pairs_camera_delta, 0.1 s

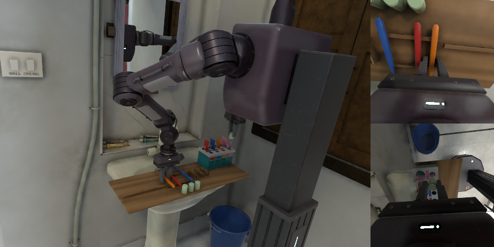R 247 52 1311, -10 94 33, 56 33 -76, 22. L -91 247 1124, -11 94 31, -82 9 -57, 23. Base. Camera 623, 11 -94 -31

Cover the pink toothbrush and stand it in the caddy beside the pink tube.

R: position x=+0 y=+0 z=+0 grip=+12 | L: position x=+0 y=+1 z=+0 rotation rx=+0.1 ry=+0.0 rz=+0.1 grip=-23 | base forward=+0 left=+0 turn_left=+0.0
